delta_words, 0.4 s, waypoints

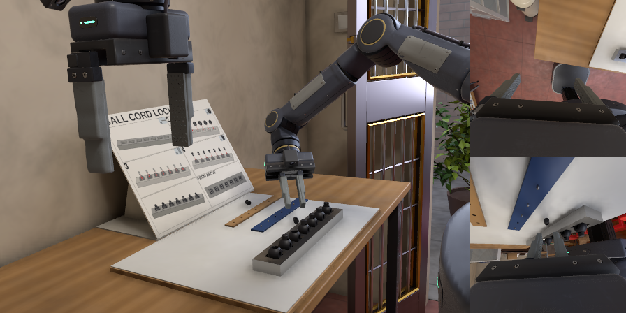R 119 311 980, 3 67 -74, 100 0 5, 22. L -86 71 418, 0 100 0, 45 0 89, 110. Camera 369, -1 20 98, 100 5 0

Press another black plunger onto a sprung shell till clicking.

R down 12 tipaway 0 open 1 L right 0
